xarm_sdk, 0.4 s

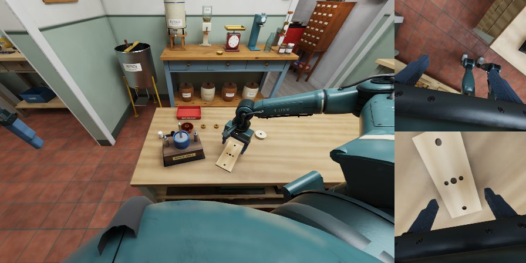R 391 -336 37, -1 3 -100, 87 49 1, 86. L 421 292 300, 0 0 -100, 0 -100 0, 110. Base. Head -23 46. Camera 104 -31 531, 64 -27 -72, -39 -92 0
right.set_servo_cartesian([391.2, -336.1, 37.4, 179.5, -1.8, 119.1])
right.set_gripper_position(665)
left.set_servo_cartesian([420.9, 292.0, 299.8, -180.0, 0.0, 0.1])
left.set_gripper_position(850)
base.move(0.0, 0.0, 0.0)
head.move(-22.8, 45.8)

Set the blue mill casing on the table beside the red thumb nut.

right.set_servo_cartesian([401.5, -269.5, 107.1, 179.6, -14.2, 76.7])
right.set_gripper_position(619)
left.set_servo_cartesian([420.8, 292.0, 299.7, -180.0, 0.0, 0.1])
head.move(-22.7, 45.7)
